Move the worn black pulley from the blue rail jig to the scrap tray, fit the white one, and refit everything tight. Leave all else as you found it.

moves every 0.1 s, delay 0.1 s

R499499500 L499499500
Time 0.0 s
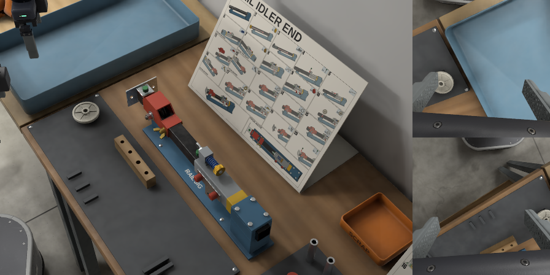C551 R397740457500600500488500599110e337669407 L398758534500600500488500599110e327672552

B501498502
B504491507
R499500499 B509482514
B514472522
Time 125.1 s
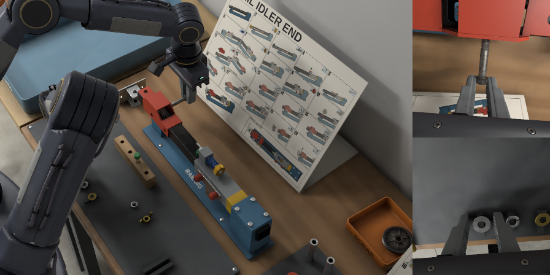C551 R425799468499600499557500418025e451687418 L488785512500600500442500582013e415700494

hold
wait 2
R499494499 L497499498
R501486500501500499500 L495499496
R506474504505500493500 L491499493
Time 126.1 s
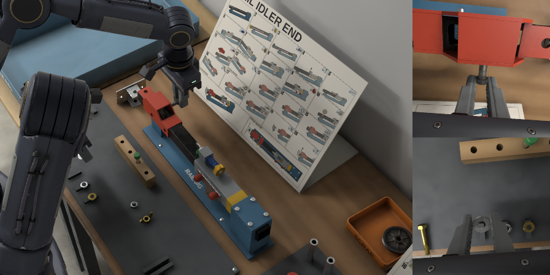C551 R435784474532592522557500418023e437676408 L482785507500600500442500582013e411695493

R536479524529500457500e437499520 L486499490
R533491523528500458500e441518544 L489499493
R530501522528499459500e445540565 L492499495
R527508522527499462500e456559574 L496499497
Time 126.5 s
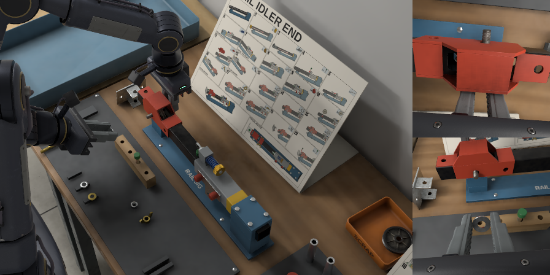C551 R449779484574545550556499417023e413682423 L477785505500600500442500582013e408691493

R527511521525499466500e466573572
R525511518518499474500
R518507512509499486500
R511504506
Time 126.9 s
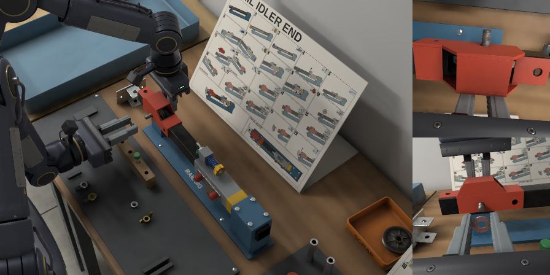C551 R458783492582502557557500418023e403705445 L477785504500600500442500582013e407691493

R505502501501500499500 L499499498
R501501499
hold
R500499499
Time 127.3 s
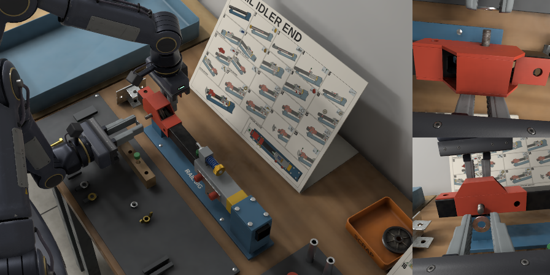C551 R460784492582501557557500418023e404706446 L477785504500600500442500582013e407691492

R501498500
R503496501
R505495503
R507494504
R508495504
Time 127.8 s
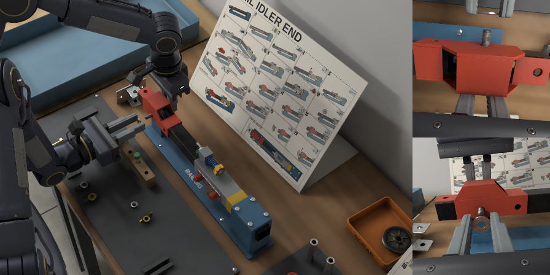C551 R461783493582501557557500418023e405705445 L477785504500600500442500582013e407691492

R507497504
R505498503
R503499501
R502499500
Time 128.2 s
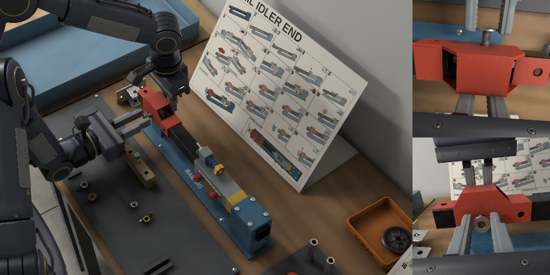C551 R464782496582501557557500418023e407705445 L477785504500600500442500582013e407691492

hold
hold
hold
R501499500
R504499502
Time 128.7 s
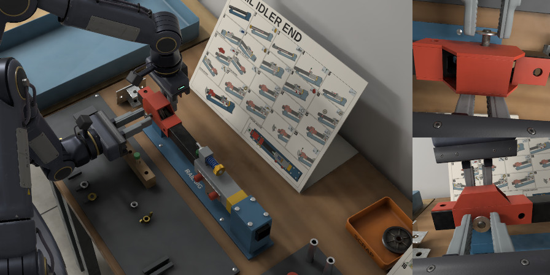C551 R465782496582501557557500418023e407705445 L477785504500600500442500582013e407691492

R505499503
R505499502500500500510
R503499501500500500507
hold
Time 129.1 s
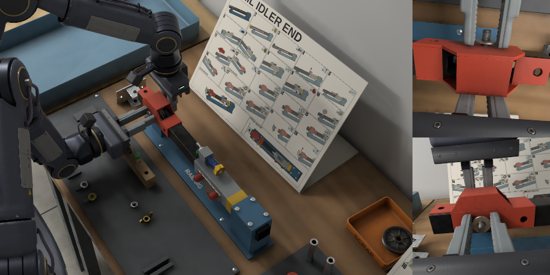C551 R467781497582501557557500418023e408705446 L477785504500600500442500582013e407691492

hold
hold
hold
hold
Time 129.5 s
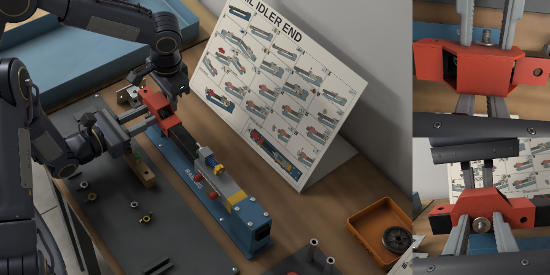C551 R467781497582501557557500418030e408705446 L477785504500600500442500582013e407691492

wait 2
R494500495
R488499490499500501493
R479496482494500508500
R474493476489500517500
R474491471482500527500e515437443
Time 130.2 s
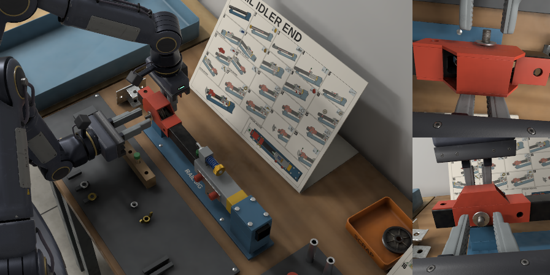C551 R462781494582507557557500418030e407701443 L477785504500600500442500582013e407691492

R475490469477501533500e528435427
R474492468475500536500
R472499469476500536500e550466436
R470505469476500537500e561484451
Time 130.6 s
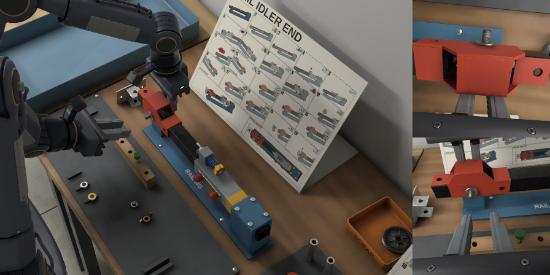C551 R452778481569555547557499418023e417677417 L477785504500600500442500582013e407691493

R468515467475500537500e561499470
R466523464474499538500e556508486
R466528466475499537500
R470529471479500532500
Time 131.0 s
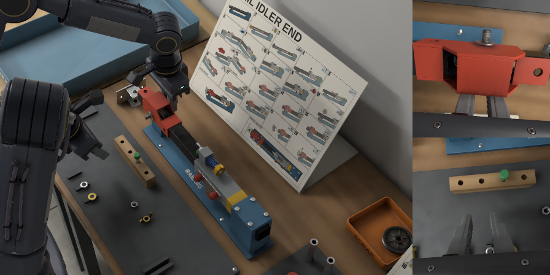C551 R439783468530593520557499418023e440674402 L477785504500600500442500582013e407691493

R480525481487500520500
R490520490493500510500
R497511496
hold
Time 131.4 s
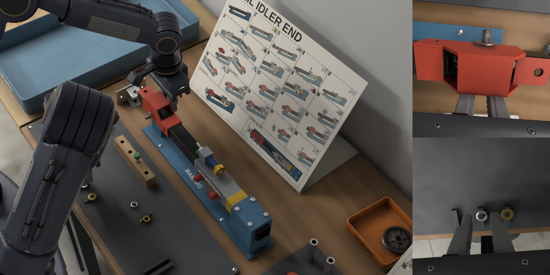C551 R431793460500600500558500419023e452681407 L477785504500600500442500582013e407691492

hold
hold
R499505500
R499510500
R499512499
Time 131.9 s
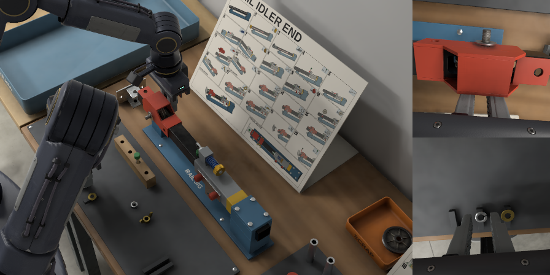C551 R431796460499600499558500418023e453682409 L477785504500600500442500582013e407691492

R499510499
R499506499
hold
hold
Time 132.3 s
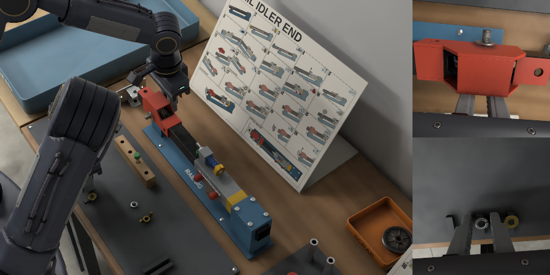C551 R431800460499600499558500418023e453683411 L477785504500600500442500582013e407691492

R499500499500500500477
hold
hold
R500499500
hold
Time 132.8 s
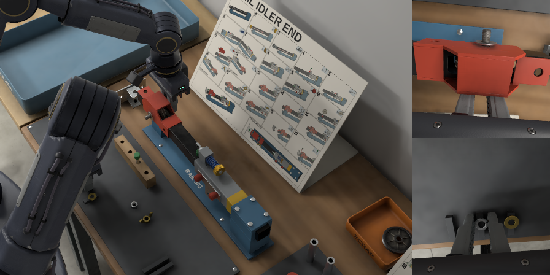C551 R431800460499600499558500418016e453684411 L477785504500600500442500582013e407691492

hold
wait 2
R499493499
R500485500501500499500
R504474505505500493500
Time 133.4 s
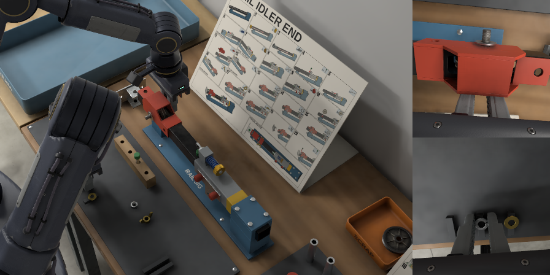C551 R431798460499600499558500418016e453682409 L477785504500600500442500582013e407691492

R511467511510500485500
R521464522518501473500
R528467530525501463500
R530472534528500459500
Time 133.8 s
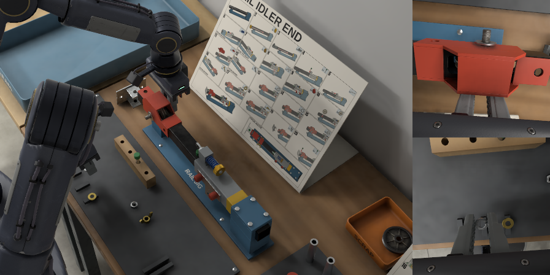C551 R436787464519597513557500418016e444676404 L477785504500600500442500582013e407691492

R528479533527499461500
R529488533527500461500e445517547
R528496533527500460500e453537568
R528503534527499461500e460557580
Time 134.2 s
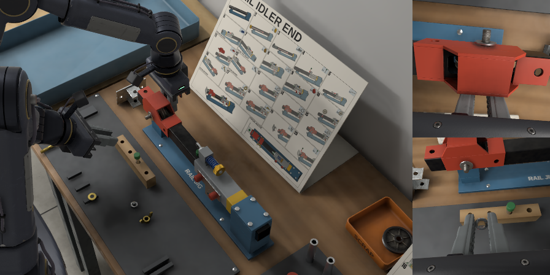C551 R450778480569555547556500417016e415679420 L477785504500600500442500582013e407691492

R527506533525499465500
R525508528520499472500
R519506518511499484500
R514505510505499493500
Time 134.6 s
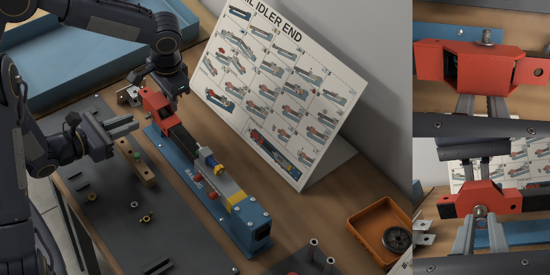C551 R460781493582505557557500418016e405703443 L477785504500600500442500582013e407691492

hold
hold
hold
R502500500
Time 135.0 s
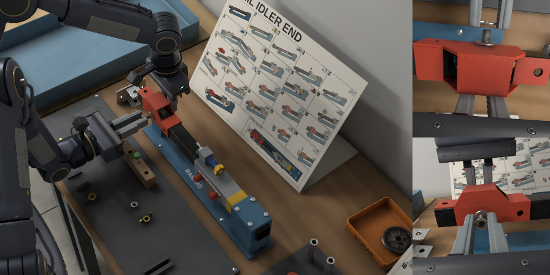C551 R463782495582502558558500418016e406704445 L477785504500600500442500582013e407691492

R504500501
R505499502
R503499501
R502499500
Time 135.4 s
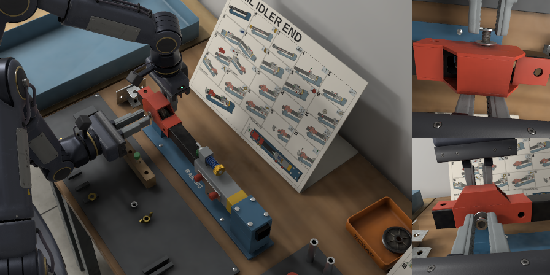C551 R464782496582502558558500418016e407705445 L477785504500600500442500582013e407691492

hold
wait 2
R501499500
R503499501
R504499502
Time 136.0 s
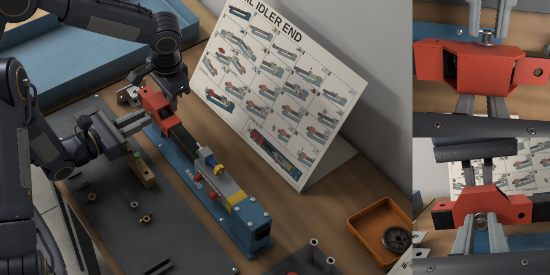C551 R465782496582502558558500418016e408705445 L477785504500600500442500582013e407691492

R503499502500500500510
R502499501500500500504
hold
hold
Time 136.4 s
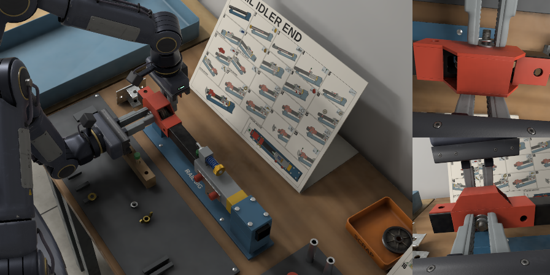C551 R466782497582502558558500418022e408705445 L477785504500600500442500582013e407691492

hold
hold
hold
hold
R493499494
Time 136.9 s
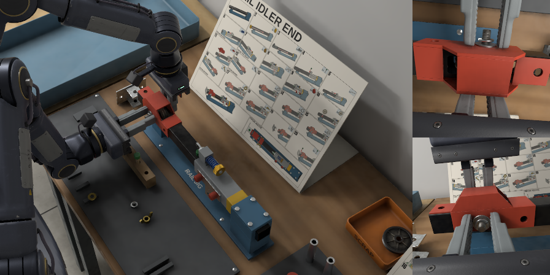C551 R466782497582502558558500418023e408705445 L477785504500600500442500582013e407691492

R487499487499500501510
R484496473493500509506
R485493460487500519500
R490490452482501527500e524432435
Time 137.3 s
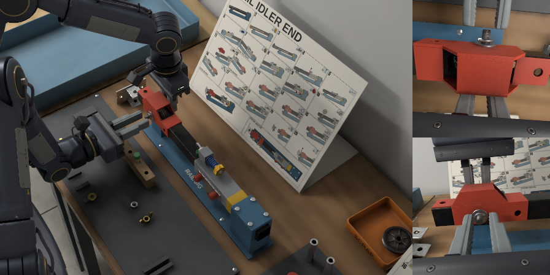C551 R461781490581513557558500418022e409694437 L477785504500600500442500582013e407691492

R494490449479501530500e532435419
R495492452479500530500
R496497459481500528500
R497501466482500526500
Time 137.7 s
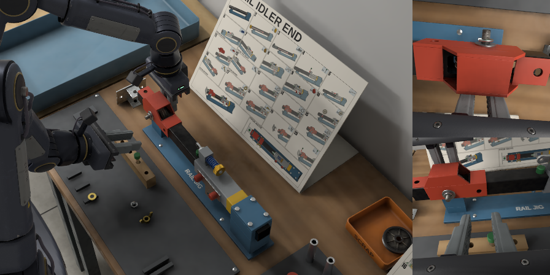C551 R459778470567558547557500418026e422672405 L477785504500600500442500582013e407691493

R497503470483500526500e536490451
R498508473482500527500e547499463
R500513475481500528500e549506477
R500517475480500529500e546511488
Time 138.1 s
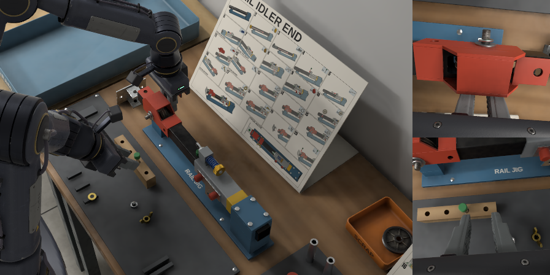C551 R458779460545584531557500418026e434670391 L477785504500600500442500582013e407691493

R499522474479500531500
R498526472478500533500
R498526478483500527500
R499523488491500515500
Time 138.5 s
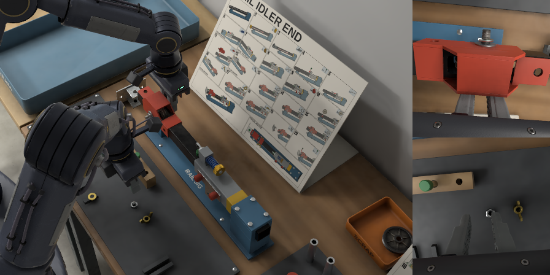C551 R459789448499600499557500418026e457678392 L477785504500600500442500582013e407691492

R499514496
R499506499499500501500
R499500499
hold
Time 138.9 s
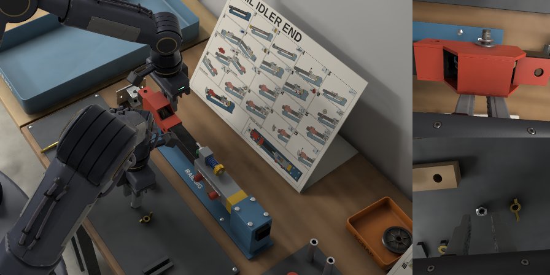C551 R459795446491599494557500418026e460681394 L477785504500600500443500582013e407691492

hold
R500505499
R500511500
R500514500
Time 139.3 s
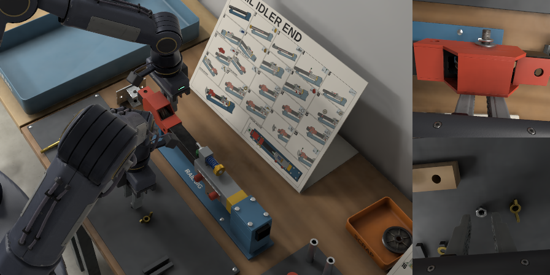C551 R459796446491599494557500418026e460681395 L477785504500600500443500582013e407691492

R500513499
R500509499
hold
R499500500
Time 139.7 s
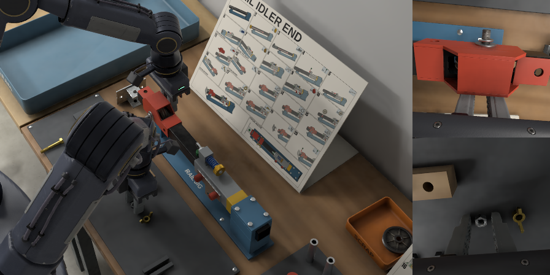C551 R459801446491599494557500418026e462683398 L477785504500600500443500582013e407691492

R499499499500500500474
hold
hold
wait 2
R499500500
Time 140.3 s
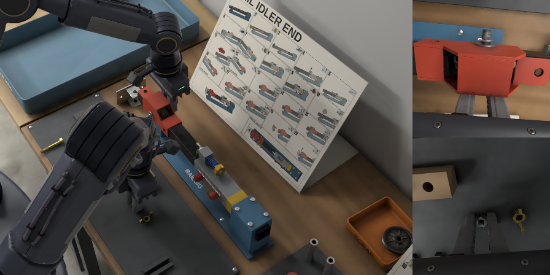C551 R459801446491599494557500418014e462683398 L477785504500600500443500582013e407691492

hold
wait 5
R499494500
R499487500501500499500
R500476505502498492500
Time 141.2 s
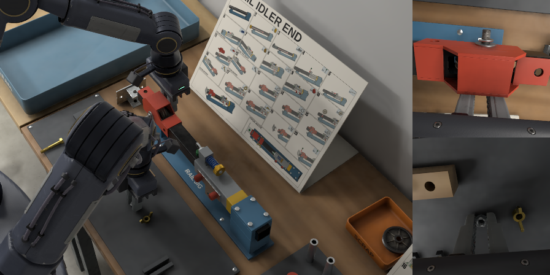C551 R459798446492599494557500418014e461682397 L477785504500600500443500582013e407691492

R501467510504497484500
R502467519507495471500
R503471526509494461500
R503472533511492453500
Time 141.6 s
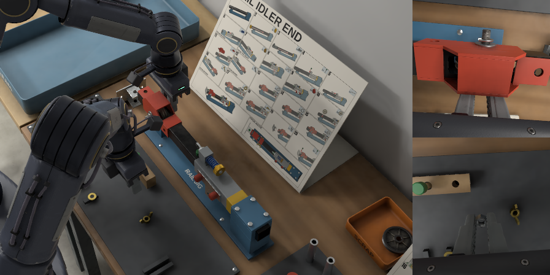C551 R460788452520598502560489421014e451676394 L477785504500600500443500582013e407691492

R503473536511490451500
R501480541507484450500
R498491545500480452500
R495501550493476453500
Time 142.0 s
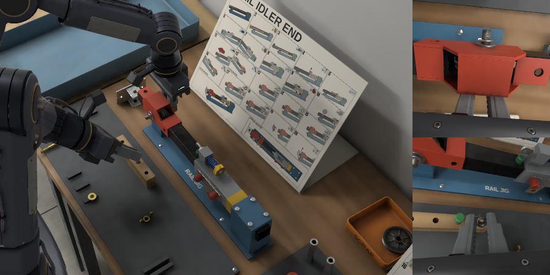C551 R461778470579557524555453431014e418677417 L477785504500600500443500582013e407691492

R493506550489476454500
R496509546489477459500
R500509541490481466500
R506508530493487477500
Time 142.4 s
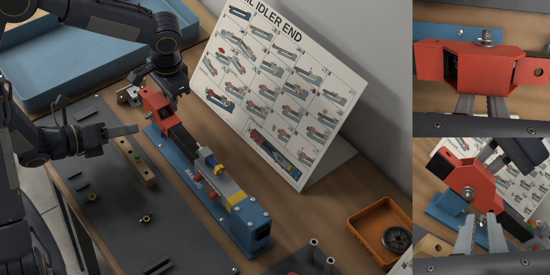C551 R459781489588512545535418455014e397700440 L477785504500600500442500582013e407691492

R509506517497494489500
R508503506
hold
R500500499
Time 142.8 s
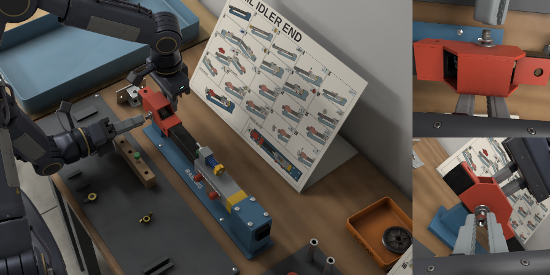C551 R462783494587505550529414459014e396706444 L477785504500600500442500582013e407691492

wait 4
R500499498
hold
hold
hold
R501498500
R503498502
